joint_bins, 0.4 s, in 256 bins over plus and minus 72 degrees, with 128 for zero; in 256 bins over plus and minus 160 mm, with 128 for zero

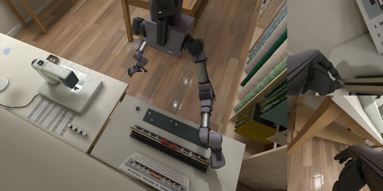R joints -53 5 134 150 72 -135, 105 -268 798, -30 -14 -94, 75 -65 -14, 96, tips 15 -12 123, 26 105 124, 5 106 125, -16 106 122, -40 102 103. L joints 31 35 64 10 -59 25, 595 644 981, 7 12 -99, -80 -59 -13, 0, tips 14 -40 124, 21 -52 126, 5 -45 62, -12 -43 55, -28 -40 51. Torso joints 521. Base. Camera 900 376 2207, -38 -28 -88, -51 86 -5

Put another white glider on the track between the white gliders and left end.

128 128 128 128 128 128 255 128 128 128 128 128 128 128 128 128 128 128 128 128 128 128 122 119 145 117 117 137 0 128 128 128 128 128 128 128 128 128 128 128 128 128 128 128 128 128 128 128
